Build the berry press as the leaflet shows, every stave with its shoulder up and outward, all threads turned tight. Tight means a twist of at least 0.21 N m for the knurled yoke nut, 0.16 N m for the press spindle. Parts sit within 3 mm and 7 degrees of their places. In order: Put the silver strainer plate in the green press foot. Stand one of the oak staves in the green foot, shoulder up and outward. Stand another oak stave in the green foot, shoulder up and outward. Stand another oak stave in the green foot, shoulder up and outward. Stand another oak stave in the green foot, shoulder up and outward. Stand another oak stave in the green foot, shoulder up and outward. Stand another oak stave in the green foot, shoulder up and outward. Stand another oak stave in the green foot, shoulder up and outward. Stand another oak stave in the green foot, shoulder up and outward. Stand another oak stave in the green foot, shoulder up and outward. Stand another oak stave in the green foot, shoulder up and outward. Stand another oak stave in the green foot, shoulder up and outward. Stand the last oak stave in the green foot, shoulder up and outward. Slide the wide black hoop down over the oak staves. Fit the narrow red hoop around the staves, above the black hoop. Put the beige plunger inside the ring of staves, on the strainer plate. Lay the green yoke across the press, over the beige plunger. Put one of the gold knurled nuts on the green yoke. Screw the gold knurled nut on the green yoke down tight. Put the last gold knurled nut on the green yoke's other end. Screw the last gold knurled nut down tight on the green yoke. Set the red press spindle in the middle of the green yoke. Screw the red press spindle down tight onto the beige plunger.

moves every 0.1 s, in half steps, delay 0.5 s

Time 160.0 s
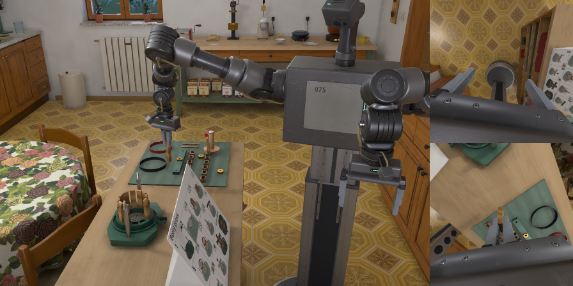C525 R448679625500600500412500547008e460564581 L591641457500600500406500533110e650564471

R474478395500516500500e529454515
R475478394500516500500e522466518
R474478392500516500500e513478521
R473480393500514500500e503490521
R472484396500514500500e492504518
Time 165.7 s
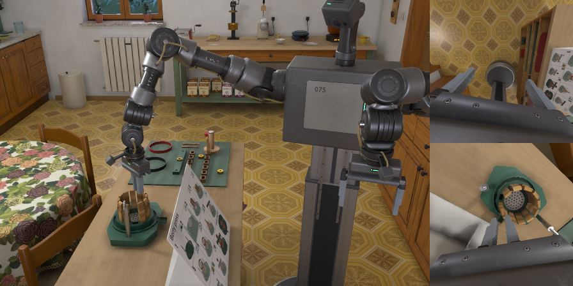C525 R432688557500600500433500574017e458567584 L591641457500600500406500533110e650564471

R506500465500494500500 L490500504 B500500479
R508500458500494500500 L493500501500502500500 B500500478
R508500455500492500500 L496500501 B500500479
R510498454500492500500 L500500500 B500500481
R510498454500492500500 L504500499 B500500483
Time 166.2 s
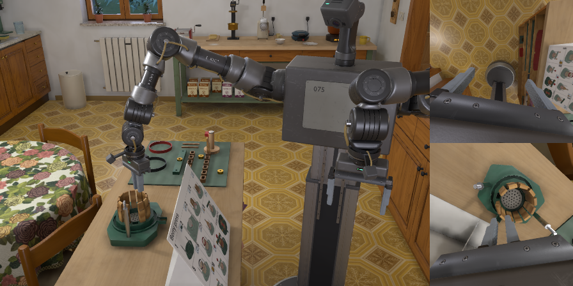C525 R431688561500600500435500576017e459567589 L582641459500600500408500540110e640564470

R508498455500494500500e507500462 L509500498500498500500 B500500486
R508500461500494500500e506502465 L513500497 B500500490
R508500466500494500500e506502473 L514500495500496500500 B500500494
R506498473e504502480 L516500494
R504498478500496500500e502500485 L516498494500496500500
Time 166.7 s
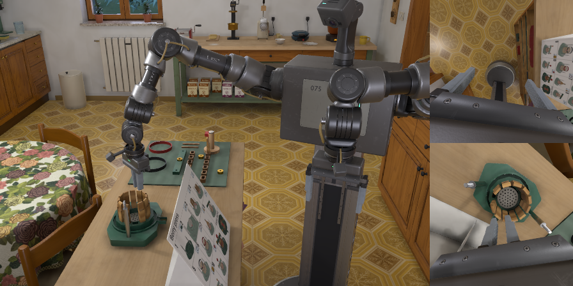C525 R431689564500600500436500577017e459568591 L571641461500600500412500547110e631564469

R504500483e501502489 L513498497
R502500490e502500493 L507500499
R502500496e502500496 L504500499
Re501500499 L503500500
hold
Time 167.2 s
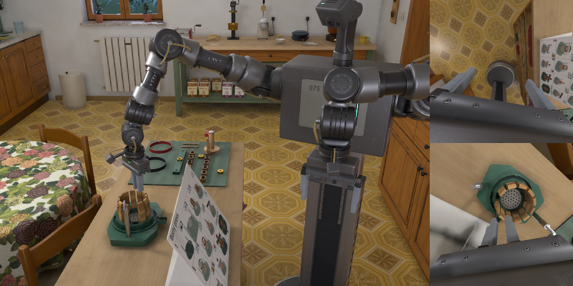C525 R431688559500600500434500575017e461568587 L570641462500600500412500548110e630564467

R500498500
hold
hold
hold
R500498500 L500502500
